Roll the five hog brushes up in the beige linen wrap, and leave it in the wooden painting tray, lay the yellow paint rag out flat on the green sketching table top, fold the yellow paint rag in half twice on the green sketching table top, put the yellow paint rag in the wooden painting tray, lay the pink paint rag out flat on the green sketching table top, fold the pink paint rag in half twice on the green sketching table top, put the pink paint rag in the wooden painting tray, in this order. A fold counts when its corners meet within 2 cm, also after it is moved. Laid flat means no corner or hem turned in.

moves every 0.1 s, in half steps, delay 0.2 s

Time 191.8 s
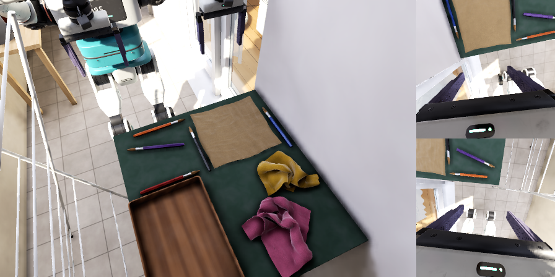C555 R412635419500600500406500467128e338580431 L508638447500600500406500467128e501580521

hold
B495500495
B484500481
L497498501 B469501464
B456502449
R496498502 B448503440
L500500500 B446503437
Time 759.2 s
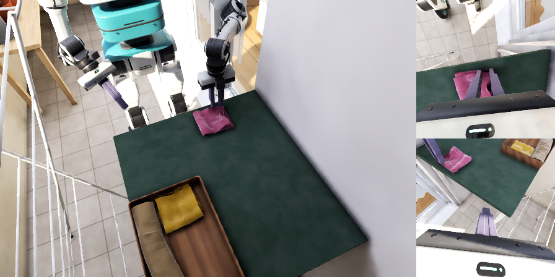C555 R416680416552577463438505422000e343671489 L503692427500600499593500536022e522637499

L503502502500500500493
L503500502
L503500502500500500497
L504500500
L504500500500500500496
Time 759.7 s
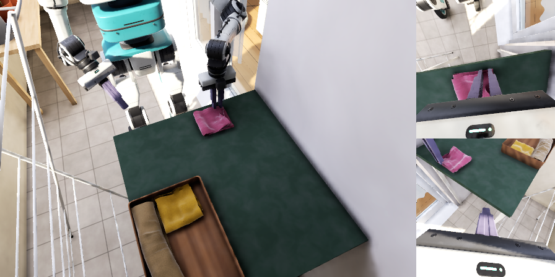C555 R416680416552577463438505422000e343671489 L504693427500600499593500536012e522637500

L504498500
L503498502500500500495
L503500502
L503502502
hold
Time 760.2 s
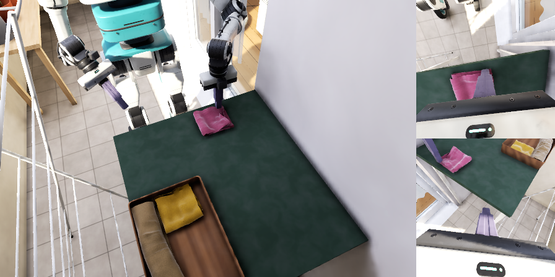C555 R416680416552577463438505422000e343671489 L505693428500600499593500536000e522637500

L500500500
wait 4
L502500501
L503500502
L506498501
L508498502
L510498503
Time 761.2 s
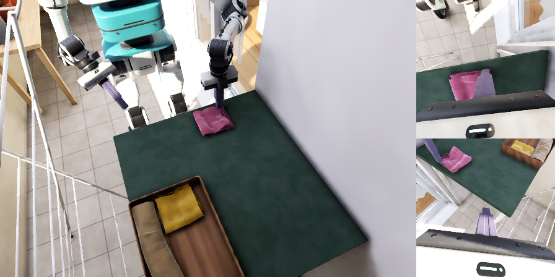C555 R416680416552577463438505422000e343671489 L506693428500600499593500536000e523637501

L510500503
L510500503
L510498503
L510498503
L508498502
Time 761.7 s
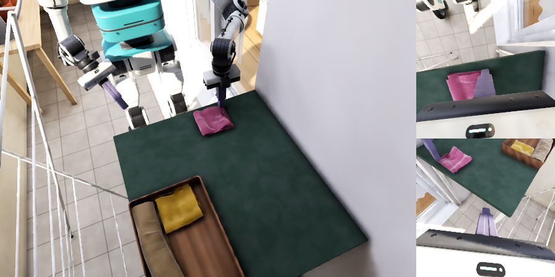C555 R416680416552577463438505422000e343671489 L508693429500600499593500536000e524636502

hold
hold
hold
L499492497
L498482496500496500500
L497480493
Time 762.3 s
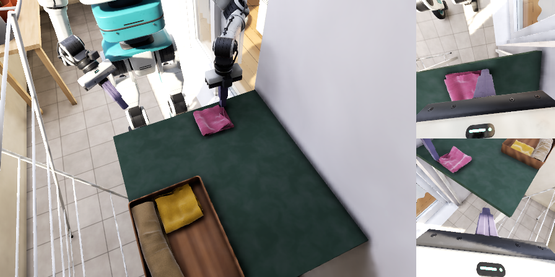C555 R416680416552577463438505422000e343671489 L510693429500600499593500536000e525636502

L495484492500496500500
L485492486
L473498479
L468500476
L469500477
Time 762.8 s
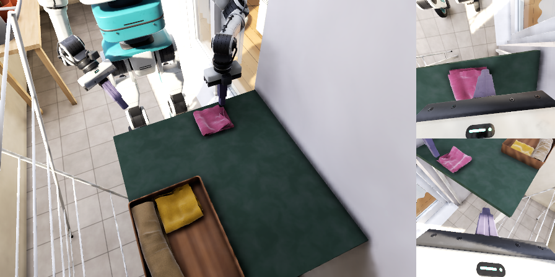C555 R416680416552577463438504422000e343671489 L508689427500600499592501538000e524635500

L479504485
L490508494
L497512498
L498516499
L498518499
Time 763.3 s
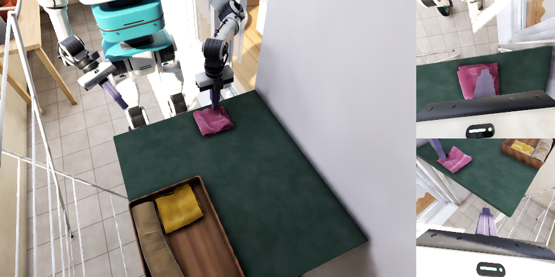C555 R416680416552577463438505422000e343671489 L501689422500600499592500538000e519635494

L498516499
L498514499
L498510499
L500504500
L502502501
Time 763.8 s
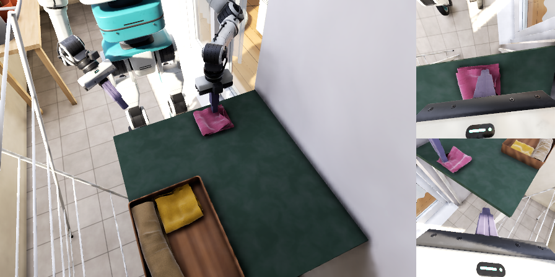C555 R416680416552577463438505422000e343671489 L501694422500600499592500538000e519636495

L505502503
L507502504
L509502505
L510502503
L510502503
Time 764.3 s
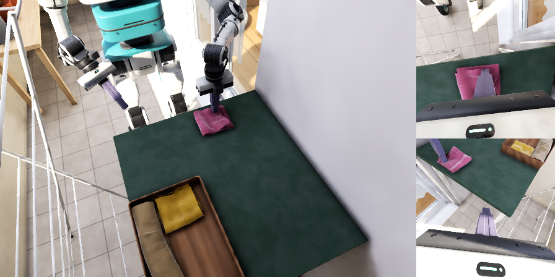C555 R416680416552577463438505422000e343671489 L501694422500600499592500538000e519637495

L508502502
L505502503
L503502502
hold
L503500499
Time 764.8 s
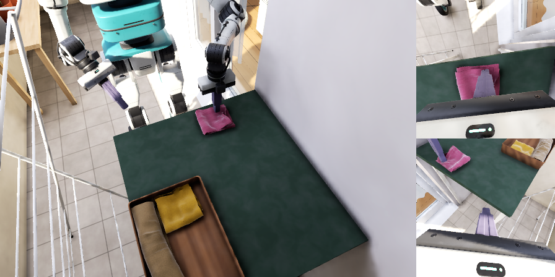C555 R416680416552577463438505422000e343671489 L503694423500600499592501538000e520636496

L503496499
L500488500
L498480499
L498474496500498500500
L493472489498492499500
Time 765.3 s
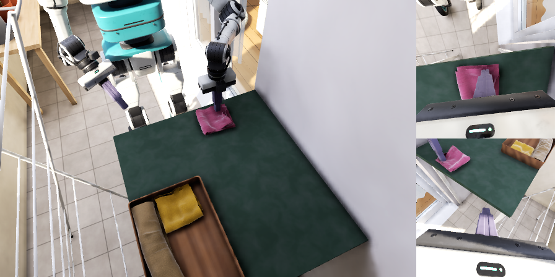C555 R416680416552577463438505422000e343671489 L504692423500600499592500538000e520636496

L486472480497486498500
L484472476495482497500
L484476476494482499500
L488486486496490500500
hold
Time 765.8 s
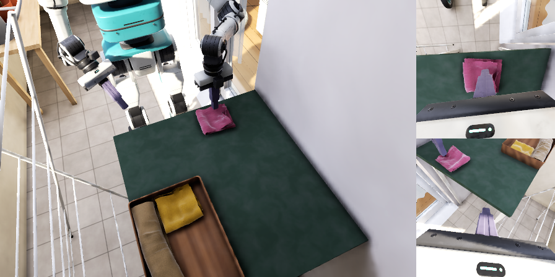C555 R416680416552577463438505422000e343671489 L501685419502600496587500548000e519634493

hold
hold
L480504498502504501500
L459506494503508502500
L445508491504510500500
L442508491504508500500
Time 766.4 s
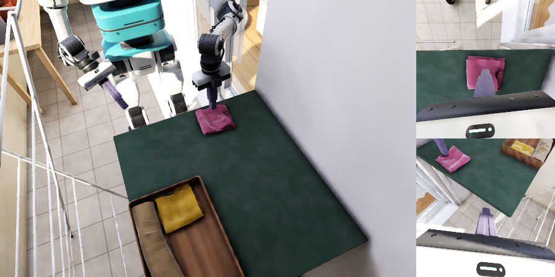C555 R416680416552577463438504422000e343671489 L498684418501600496587501550000e517634491

L447510492503508502500
L456512495503508502500
L466514498502506501500
L477516500
L483518501
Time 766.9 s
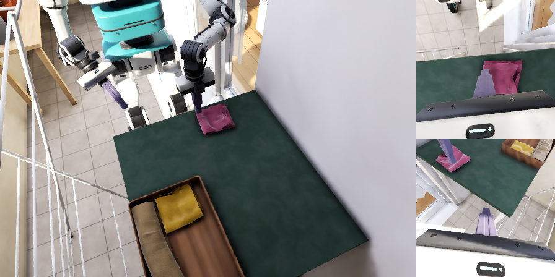C555 R416680416552577463438505422000e343671489 L484687416500600499590500543000e510635485

L490518501
L496514500
L500510500
L503508502
L505506503
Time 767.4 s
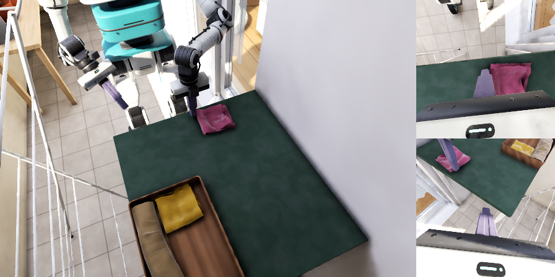C555 R416680416552577463438505422000e343671489 L480691416500600500591500542000e508636485

L505504503
L506504501
L506502501
L506502501
L506502501
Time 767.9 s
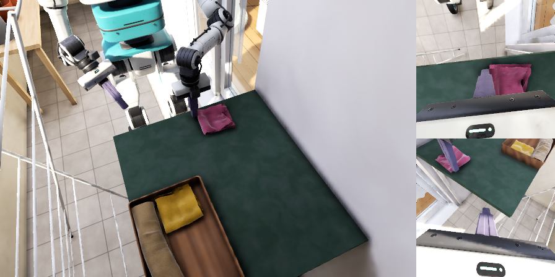C555 R416680416552577463438505422000e343671489 L481692416500600499591500542000e508637485

L508502502
L508502502
L506502501
L505500503
L507500504
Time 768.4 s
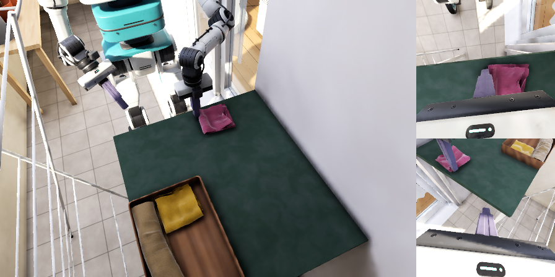C555 R416680416552577463438505422000e343671489 L483693417500600499591500542000e509637486

L508502502
L506504501
hold
L502504501
L502504501
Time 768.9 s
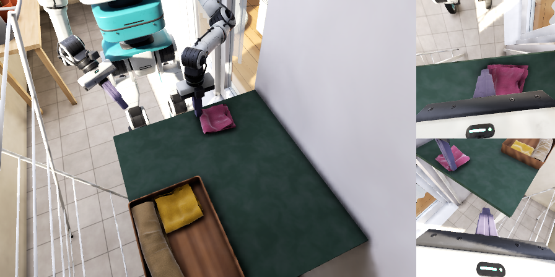C555 R416680416552577463438505422000e343671489 L485693417500600499591500542000e510637487

hold
L502502501
hold
hold
hold
hold
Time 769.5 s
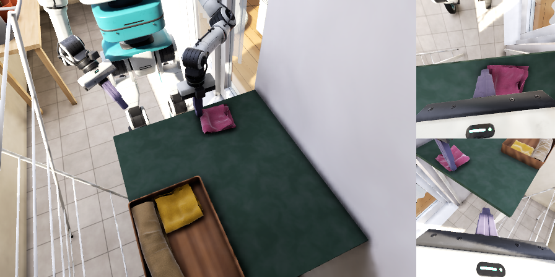C555 R416680416552577463438505422000e343671489 L485694418500600499591500542000e511638488

L500500500
L500494500
L501488498
L504480498
L507474497
L518472497498492499500
L531472495497484498500
L539474493494482499500
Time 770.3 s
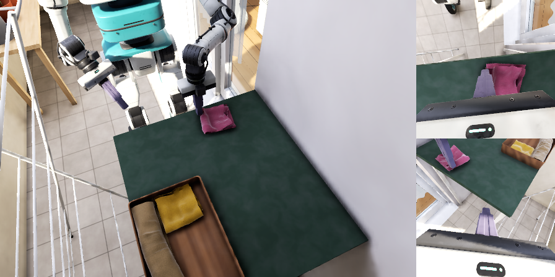C555 R416680416552577463438505422000e343671489 L486690417500600499591500542000e511636487

L539476493494484499500
L524486495497490498500
hold
L500500500
hold
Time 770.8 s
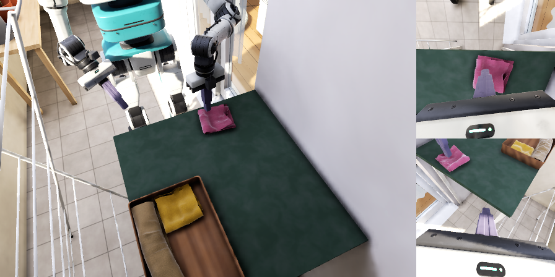C555 R416680416552577463438505422000e343671489 L494684416501600495585501553000e515634489

L500500500500500500521
L501502505502506501500
L503506511503514499540
L505508515503516499540
L505508515503516499540
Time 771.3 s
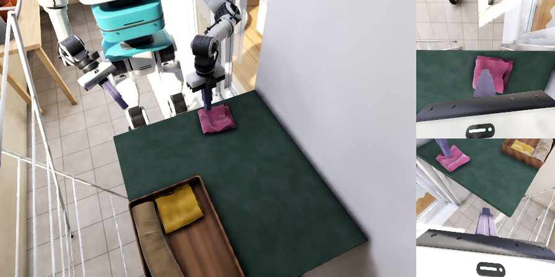C555 R416680416552577463438505422000e343671489 L495684416502600496585501552000e515634489

L505508515503516499540
L503508514503516499540
L502510513503516499528
L503512511503516499500
L501512510503512499500
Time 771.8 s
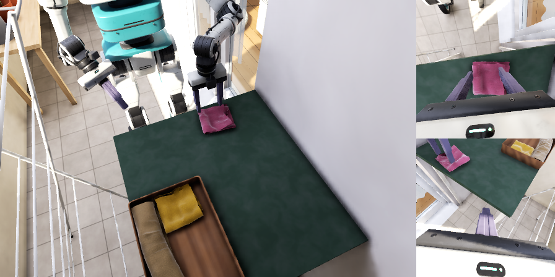C555 R416680416552577463438505422000e343671489 L496686420502600498593499537085e518634491

L499514506503508499500
L497518505503508499500
L498518503503508499500
L499516502
L500516500500502500500
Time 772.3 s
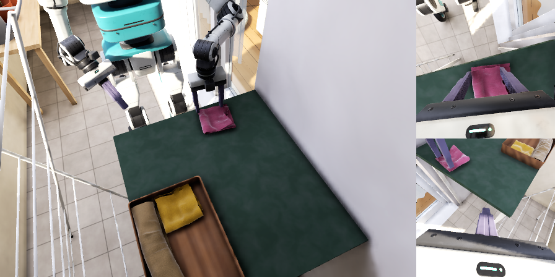C555 R416680416552577463438505422000e343671489 L496690423503600500596497527085e518635492

L502516501
L502512501
L500510500
L500508500
L500508500
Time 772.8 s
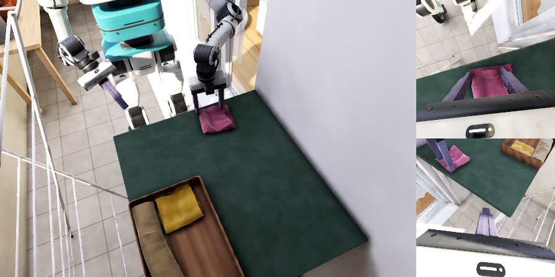C555 R416680416552577463438505422000e343671489 L496694423503600501597497525085e518636493

L500508500501500498503
hold
L502508501501500498506
hold
L502506501501498498504
hold
